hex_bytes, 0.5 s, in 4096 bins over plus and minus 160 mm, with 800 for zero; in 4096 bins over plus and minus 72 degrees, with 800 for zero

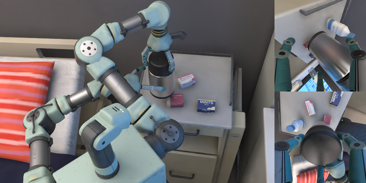R 5 973 902, 0 100 -1, -40 -1 -92, 98, tips 0 -56 148, 52 28 148, -48 30 148. L -54 1085 863, 63 64 43, -22 -38 90, 142, tips 0 82 147, 71 -41 146, -71 -41 147. Camera 2194, -7 79 61, 100 9 0

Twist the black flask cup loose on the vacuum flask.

B9D2F880380A7F885069B8008008007FE80E7F47F27FD8008B37A241B7FB8007FD001800800800800800800800800800
